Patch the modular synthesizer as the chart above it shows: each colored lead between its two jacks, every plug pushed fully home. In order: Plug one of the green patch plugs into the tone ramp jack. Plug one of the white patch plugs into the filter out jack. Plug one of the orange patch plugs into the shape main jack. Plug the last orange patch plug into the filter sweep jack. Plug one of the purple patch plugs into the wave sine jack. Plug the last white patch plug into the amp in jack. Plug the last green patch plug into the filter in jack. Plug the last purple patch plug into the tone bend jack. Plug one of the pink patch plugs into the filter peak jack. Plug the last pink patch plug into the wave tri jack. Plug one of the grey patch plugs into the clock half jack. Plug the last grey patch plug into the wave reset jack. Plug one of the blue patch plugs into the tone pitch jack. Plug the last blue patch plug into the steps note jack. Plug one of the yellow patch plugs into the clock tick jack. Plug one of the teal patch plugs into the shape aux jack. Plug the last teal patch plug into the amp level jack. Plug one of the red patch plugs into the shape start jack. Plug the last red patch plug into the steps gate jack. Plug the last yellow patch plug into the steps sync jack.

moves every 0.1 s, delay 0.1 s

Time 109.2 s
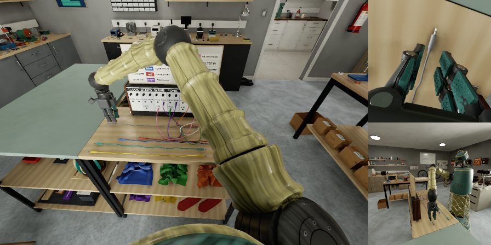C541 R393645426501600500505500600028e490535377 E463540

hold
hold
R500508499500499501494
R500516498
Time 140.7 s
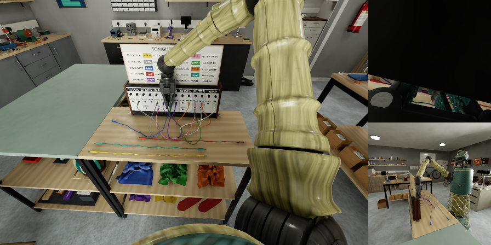C541 R477626437500600499600500496008e552502371 E463540

hold
R500500505
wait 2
R500501506
R500501507
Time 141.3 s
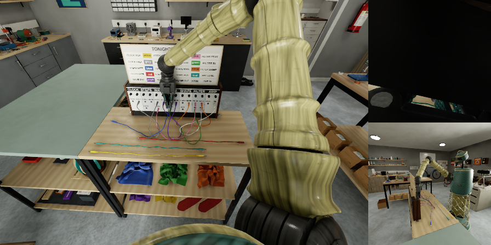C541 R477626438500600499600500496008e552502371 E463540

hold
hold
R500500503501500500520
R499498499
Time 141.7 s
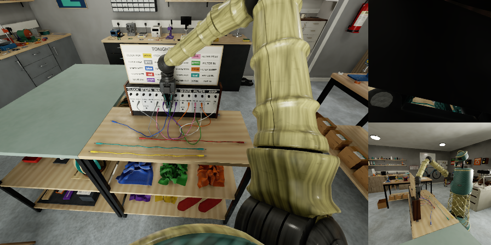C541 R477626438500600499600500496008e552502371 E463540

R493489494e500492494
R484479487e496488492
R466479486501496500500e482491495
R449487490501491500500e468499501
